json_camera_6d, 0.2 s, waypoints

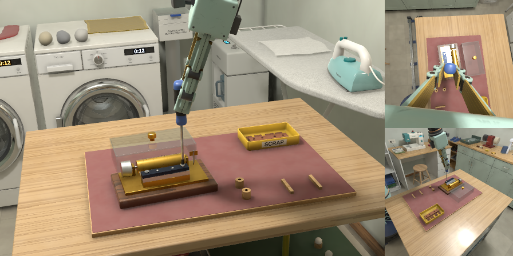R -17 -64 1144, -29 86 42, 0 -44 90, 31. Camera 652, -3 -91 -41
{"arm": {"position": [-0.017, -0.064, 1.144], "rotation": [-0.958, -0.257, -0.124, 0.000, -0.435, 0.900], "gripper": 0.031}}

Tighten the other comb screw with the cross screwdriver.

{"arm": {"position": [-0.016, -0.060, 1.141], "rotation": [-0.906, -0.390, 0.163, 0.332, -0.417, 0.846], "gripper": 0.000}}
